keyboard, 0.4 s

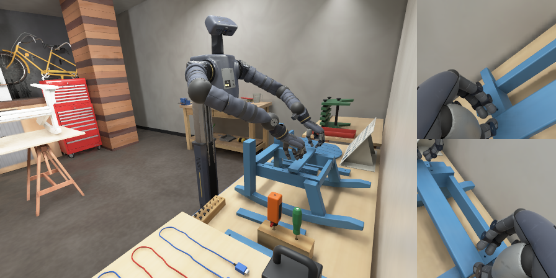R 357 383 860, 7 98 18, 99 -6 -10, 16, tips 15 31 124, 24 62 125, 7 63 125, -10 40 66, -22 40 59. L 553 411 1061, 0 100 0, -77 0 64, 6, tips 16 -38 122, 23 -58 124, 6 -59 124, -10 -40 65, -21 -39 58. Base. Camera 664, -2 30 95, 100 7 0

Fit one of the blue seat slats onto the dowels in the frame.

R> d9 f11 w5 k4 q15 x1 L> d1 z11 thumb -1 6 2 index 1 -4 1 middle 0 -3 1 ring 0 0 2 little 0 0 1
